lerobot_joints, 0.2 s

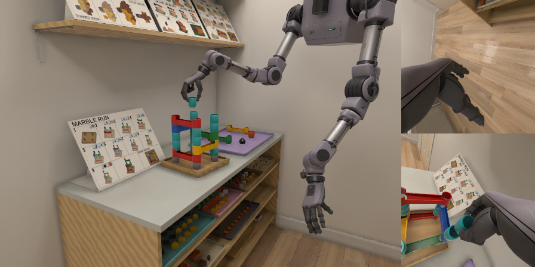R joints 25 -6 85 -13 -74 12, 618 -252 1055, 0 1 -100, 98 -21 0, 32, tips 15 23 124, 23 70 125, 5 70 125, -12 43 56, -28 40 50. L joints 9 9 39 147 37 -152, 324 352 662, -40 37 -84, -91 -28 31, 96, tips 15 12 123, 26 -105 124, 5 -106 125, -16 -106 122, -40 -102 103. Torso joints 636. Base. Camera 1065 1065 1224, -34 -91 -24, -94 35 0
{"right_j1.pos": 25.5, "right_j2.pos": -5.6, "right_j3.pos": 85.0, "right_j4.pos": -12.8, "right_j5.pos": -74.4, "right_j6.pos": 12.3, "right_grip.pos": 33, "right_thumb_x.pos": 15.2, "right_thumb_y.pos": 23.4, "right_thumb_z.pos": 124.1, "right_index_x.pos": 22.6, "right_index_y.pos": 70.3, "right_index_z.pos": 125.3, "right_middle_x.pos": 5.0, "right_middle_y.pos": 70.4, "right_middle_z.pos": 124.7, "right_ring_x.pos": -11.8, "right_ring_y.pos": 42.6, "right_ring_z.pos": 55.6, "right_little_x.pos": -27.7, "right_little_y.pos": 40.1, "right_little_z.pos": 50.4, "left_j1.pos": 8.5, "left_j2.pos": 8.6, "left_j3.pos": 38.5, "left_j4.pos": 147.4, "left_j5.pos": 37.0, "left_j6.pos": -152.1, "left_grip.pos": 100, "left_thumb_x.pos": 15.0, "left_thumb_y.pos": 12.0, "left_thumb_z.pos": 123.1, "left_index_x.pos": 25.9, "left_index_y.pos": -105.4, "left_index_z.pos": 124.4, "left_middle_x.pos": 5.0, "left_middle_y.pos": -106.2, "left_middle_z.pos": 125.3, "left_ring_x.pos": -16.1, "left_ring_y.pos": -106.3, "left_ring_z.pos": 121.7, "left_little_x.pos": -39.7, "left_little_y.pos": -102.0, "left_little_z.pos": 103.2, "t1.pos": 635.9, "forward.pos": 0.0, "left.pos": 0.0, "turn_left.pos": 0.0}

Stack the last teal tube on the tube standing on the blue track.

{"right_j1.pos": 24.0, "right_j2.pos": -6.0, "right_j3.pos": 84.1, "right_j4.pos": -13.3, "right_j5.pos": -72.1, "right_j6.pos": 12.7, "right_grip.pos": 18, "right_thumb_x.pos": 16.6, "right_thumb_y.pos": 43.2, "right_thumb_z.pos": 119.1, "right_index_x.pos": 21.6, "right_index_y.pos": 59.5, "right_index_z.pos": 123.1, "right_middle_x.pos": 5.0, "right_middle_y.pos": 61.8, "right_middle_z.pos": 121.9, "right_ring_x.pos": -11.6, "right_ring_y.pos": 42.6, "right_ring_z.pos": 55.5, "right_little_x.pos": -27.5, "right_little_y.pos": 40.2, "right_little_z.pos": 50.3, "left_j1.pos": 8.7, "left_j2.pos": 8.6, "left_j3.pos": 38.3, "left_j4.pos": 147.3, "left_j5.pos": 37.0, "left_j6.pos": -152.0, "left_grip.pos": 100, "left_thumb_x.pos": 15.0, "left_thumb_y.pos": 11.9, "left_thumb_z.pos": 123.1, "left_index_x.pos": 25.9, "left_index_y.pos": -105.4, "left_index_z.pos": 124.4, "left_middle_x.pos": 5.0, "left_middle_y.pos": -106.2, "left_middle_z.pos": 125.3, "left_ring_x.pos": -16.1, "left_ring_y.pos": -106.3, "left_ring_z.pos": 121.7, "left_little_x.pos": -39.7, "left_little_y.pos": -102.0, "left_little_z.pos": 103.2, "t1.pos": 636.0, "forward.pos": -0.1, "left.pos": 0.0, "turn_left.pos": 0.0}
